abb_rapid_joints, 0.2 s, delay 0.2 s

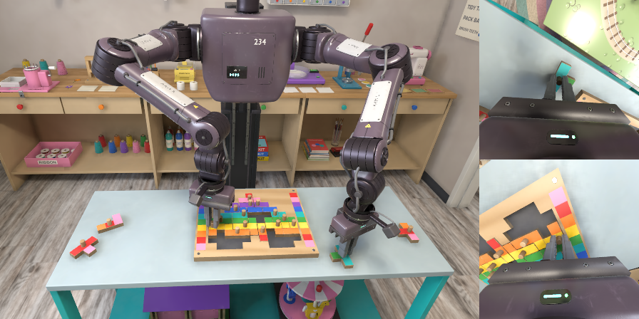R joints 95 26 -117 93 -65 3 -3, 481 -112 36, 0 0 -100, -33 -94 0, 10. L joints 95 26 -125 66 -61 17 -22, 588 230 28, 0 -1 -100, 43 -90 0, 11. Torso joints 707. Base. Camera 1133 -96 651, -84 7 -53, 6 100 3
T_ROB_R: MoveAbsJ [94.6,25.6,-116.7,93.0,-65.1,2.6,-3.4], vmax, fine, tool0;
T_ROB_R: g_MoveTo 10.5;
T_ROB_L: MoveAbsJ [94.6,26.2,-124.6,66.1,-60.9,16.6,-21.8], vmax, fine, tool0;
T_ROB_L: g_MoveTo 10.5;
Set_torso [706.7];
Set_base [0.0,0.0,0.0];

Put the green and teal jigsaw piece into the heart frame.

T_ROB_R: MoveAbsJ [94.2,25.5,-116.8,92.6,-64.9,2.5,-3.6], vmax, fine, tool0;
T_ROB_R: g_MoveTo 0.0;
T_ROB_L: MoveAbsJ [94.9,26.4,-124.5,66.5,-61.1,16.7,-21.7], vmax, fine, tool0;
T_ROB_L: g_MoveTo 0.0;
Set_base [0.1,0.2,0.0];
